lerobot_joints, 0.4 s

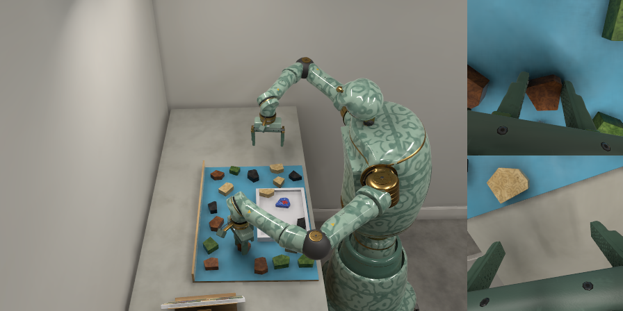R joints 122 56 -108 118 -111 102 -57, 447 -252 106, -1 0 -100, 100 -9 -1, 110. L joints 91 45 -81 88 119 -111 -74, 562 267 31, 0 -1 -100, 47 -88 1, 42. Torso joints 256. Base. Camera 518 1443 1379, 4 -78 -62, -100 -2 -4
{"right_j1.pos": 122.4, "right_j2.pos": 55.9, "right_j3.pos": -108.0, "right_j4.pos": 118.0, "right_j5.pos": -111.4, "right_j6.pos": 102.2, "right_j7.pos": -57.1, "right_grip.pos": 100, "left_j1.pos": 91.2, "left_j2.pos": 44.7, "left_j3.pos": -81.1, "left_j4.pos": 87.7, "left_j5.pos": 119.1, "left_j6.pos": -110.9, "left_j7.pos": -73.8, "left_grip.pos": 38, "t1.pos": 256.1, "forward.pos": 0.0, "left.pos": 0.0, "turn_left.pos": 0.0}

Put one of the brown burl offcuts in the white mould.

{"right_j1.pos": 122.4, "right_j2.pos": 55.9, "right_j3.pos": -108.0, "right_j4.pos": 118.0, "right_j5.pos": -111.4, "right_j6.pos": 102.2, "right_j7.pos": -57.1, "right_grip.pos": 100, "left_j1.pos": 93.0, "left_j2.pos": 44.9, "left_j3.pos": -81.3, "left_j4.pos": 88.1, "left_j5.pos": 121.2, "left_j6.pos": -112.6, "left_j7.pos": -72.6, "left_grip.pos": 35, "t1.pos": 256.1, "forward.pos": 0.1, "left.pos": 0.0, "turn_left.pos": 0.0}
